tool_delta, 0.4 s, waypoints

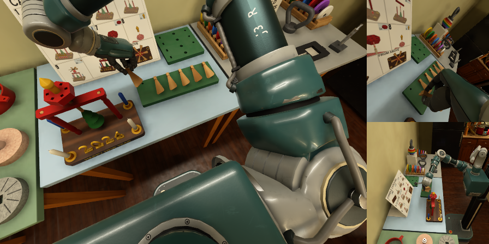R -188 372 366, 2 100 -2, 80 -1 60, 1, tips 15 35 124, 16 58 125, 6 44 67, -10 41 60, -21 40 54. Base. Camera 1325, 0 91 41, 100 0 0

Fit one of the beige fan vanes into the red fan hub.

R472432408498498435499t501506498i501494498m500500500r500500500l500500500 B500500500
